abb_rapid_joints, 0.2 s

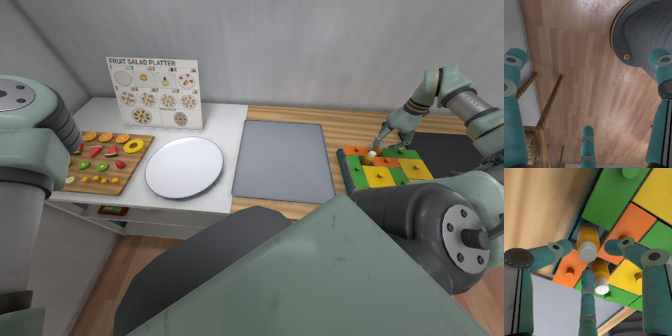R joints 117 108 -112 82 -136 113 -22, 215 -718 111, 1 0 -100, -77 63 -1, 43, tips 0 -30 146, 26 15 146, -25 14 147. L joints 97 -18 70 132 24 128 108, 300 379 273, 0 0 -100, 0 -100 0, 142, tips 0 82 147, 71 -41 147, -71 -41 147. Torso joints 384. Base. Head -31 54. Camera 86 -41 588, 50 -30 -81, -52 -85 0
T_ROB_R: MoveAbsJ [117.4,107.8,-111.9,81.9,-135.6,113.2,-22.4], vmax, fine, tool0;
T_ROB_R: g_MoveTo 43.2;
T_ROB_R: Set_thumb [0.0,-29.7,146.3];
T_ROB_R: Set_index [26.2,15.5,145.9];
T_ROB_R: Set_middle [-24.9,14.1,146.7];
T_ROB_L: MoveAbsJ [97.2,-18.5,69.8,131.6,24.2,127.6,108.1], vmax, fine, tool0;
T_ROB_L: g_MoveTo 142.1;
T_ROB_L: Set_thumb [0.0,82.0,146.6];
T_ROB_L: Set_index [71.1,-41.1,146.5];
T_ROB_L: Set_middle [-71.1,-41.1,146.5];
Set_torso [383.9];
Set_base [0.0,0.0,0.0];
Set_head [-31.3,54.3];

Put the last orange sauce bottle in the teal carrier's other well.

T_ROB_R: MoveAbsJ [111.9,107.5,-101.8,84.5,-138.8,121.1,-25.1], vmax, fine, tool0;
T_ROB_R: g_MoveTo 61.9;
T_ROB_R: Set_thumb [0.0,-39.3,146.9];
T_ROB_R: Set_index [33.6,20.1,146.6];
T_ROB_R: Set_middle [-33.7,19.9,146.4];
Set_base [0.0,-0.1,0.0];
